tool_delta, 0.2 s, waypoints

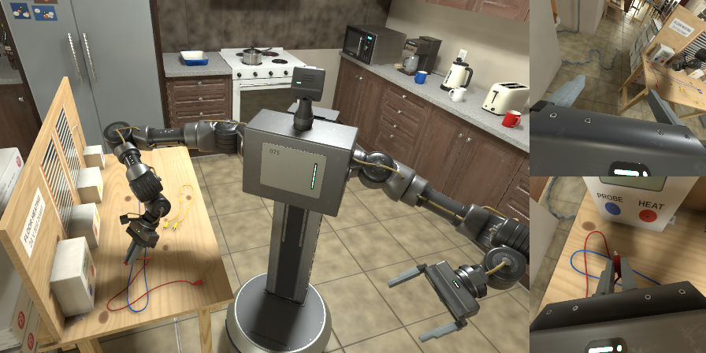R -405 887 777, -41 78 -47, -75 0 66, 12. L 343 611 430, -88 44 -19, -28 -17 94, 110. Base. Camera 976, 3 56 83, 100 -6 0

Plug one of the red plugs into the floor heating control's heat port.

R502511511486499516488 L500500500 B500500500
